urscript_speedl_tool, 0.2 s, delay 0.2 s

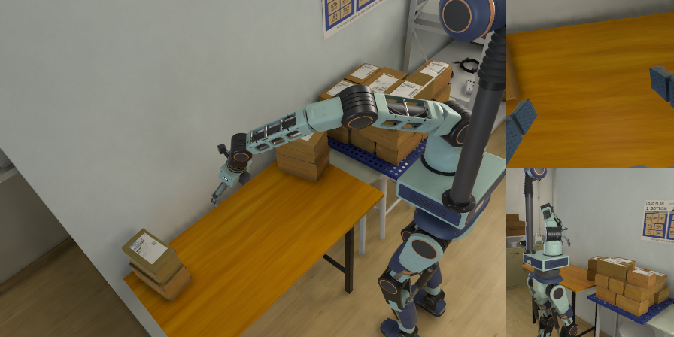R -251 1009 962, -33 91 26, 62 1 78, 138. Base. Camera 2027, -11 68 72, 99 16 0

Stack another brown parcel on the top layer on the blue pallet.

speedl(in_tool([0.000, 0.000, 0.000, 0.00, 0.00, 0.00]), a=5)
rq_move(0)
set_base([0.000, 0.128, 0.00])
